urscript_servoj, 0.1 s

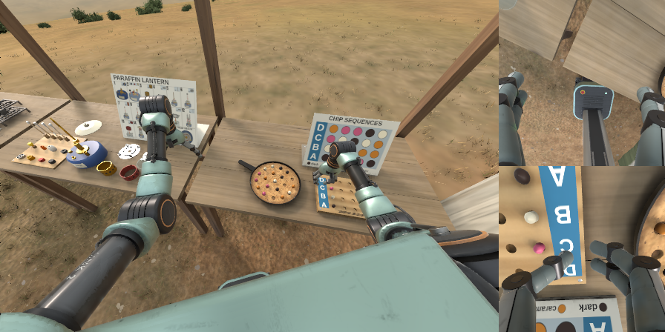R joints 13 34 77 33 -92 -73, 474 -474 85, 0 0 -100, 41 91 0, 19, tips 0 -19 145, 12 17 146, -12 17 146. L joints 49 -10 65 -7 -114 95, 628 151 267, 0 0 -100, 0 -100 0, 126, tips 0 75 145, 12 -74 147, -12 -74 147. Torso joints 859. Base. Camera 127 -20 793, 59 -14 -79, -23 -97 0
servoj([0.2244, 0.5919, 1.3425, 0.5752, -1.5987, -1.2777]) # right
rq_move(217) # right
set_thumb([0.000, -0.019, 0.145]) # right
set_index([0.012, 0.017, 0.146]) # right
set_middle([-0.012, 0.017, 0.146]) # right
servoj([0.8467, -0.1797, 1.1365, -0.1306, -1.9879, 1.6539]) # left
rq_move(0) # left
set_thumb([0.000, 0.075, 0.145]) # left
set_index([0.012, -0.074, 0.147]) # left
set_middle([-0.012, -0.074, 0.147]) # left
set_torso([0.859])
set_base([0.000, 0.000, 0.0000])

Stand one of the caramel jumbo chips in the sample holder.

servoj([0.2575, 0.4672, 1.3772, 0.4533, -1.6504, -1.2385]) # right
rq_move(215) # right
set_index([0.012, 0.018, 0.147]) # right
set_middle([-0.012, 0.017, 0.147]) # right
servoj([0.8460, -0.1807, 1.1385, -0.1313, -1.9888, 1.6541]) # left
set_base([0.000, 0.000, 0.0004])
